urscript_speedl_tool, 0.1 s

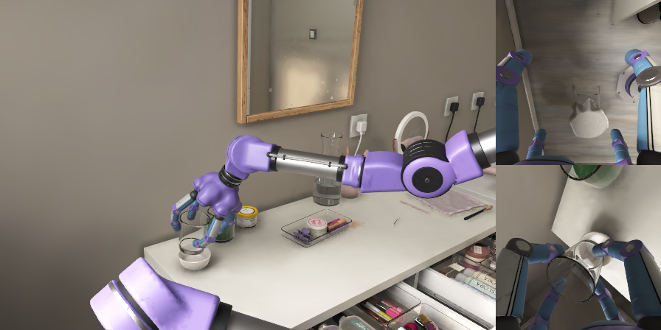R -130 577 1076, -50 85 18, 27 35 -90, 72, tips 0 -47 178, 46 0 178, -1 45 178, -47 1 178. L -95 555 367, 0 100 0, 15 0 99, 195, tips 0 110 179, 110 0 179, 0 -110 179, -110 0 179. Camera 692, 1 35 94, 100 -2 0

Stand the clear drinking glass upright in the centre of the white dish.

speedl(in_tool([0.005, 0.000, 0.003, -0.06, 0.08, -0.01]), a=5) # right
rq_move(180) # right
set_thumb([0.000, 0.000, 0.000]) # right
set_index([0.000, 0.000, 0.000]) # right
set_middle([0.000, 0.000, 0.000]) # right
set_ring([0.000, 0.000, 0.000]) # right
speedl(in_tool([0.000, 0.000, 0.000, 0.00, 0.00, 0.00]), a=5) # left
rq_move(0) # left
set_thumb([0.000, 0.000, 0.000]) # left
set_index([0.000, 0.000, 0.000]) # left
set_middle([0.000, 0.000, 0.000]) # left
set_ring([0.000, 0.000, 0.000]) # left
